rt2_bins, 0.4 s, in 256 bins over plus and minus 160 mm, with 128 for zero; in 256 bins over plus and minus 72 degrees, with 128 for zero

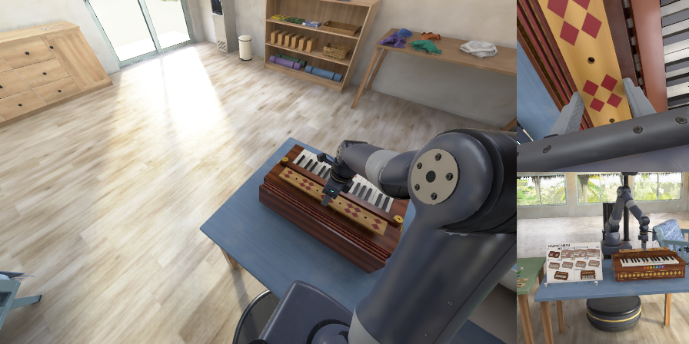R 445 215 184, 0 0 -100, 100 0 0, 55. Base. Camera 2 201 775, 50 38 -78, 61 -79 0

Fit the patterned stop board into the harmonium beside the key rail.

0 129 128 125 128 127 129 149 128 128 128
